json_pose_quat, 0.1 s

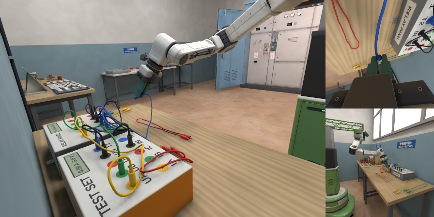R 682 -432 171, 37 -42 -83, 91 33 25, 12. Base. Camera 999 238 335, -52 -80 -31, -83 56 -6
{"arm": {"position": [0.682, -0.432, 0.171], "rotation": [0.288, 0.577, 0.762, -0.056], "gripper": 0.012}, "base": [0.000, 0.000, 0.000]}

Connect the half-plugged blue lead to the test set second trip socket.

{"arm": {"position": [0.657, -0.395, 0.210], "rotation": [0.212, 0.656, 0.724, 0.004], "gripper": 0.000}}
